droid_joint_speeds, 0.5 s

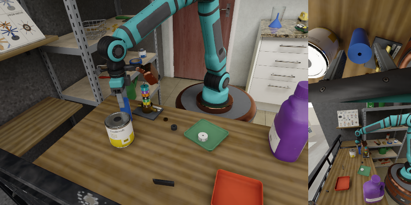R joints 31 14 95 0 70 -137, 685 -368 112, 0 0 -100, -96 -28 0, 57. Camera 1254 -1 542, -76 -31 -57, -31 95 -9

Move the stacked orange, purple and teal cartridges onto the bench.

[-0.03, -0.22, 0.01, 0.00, 0.21, -0.21, 0.56]
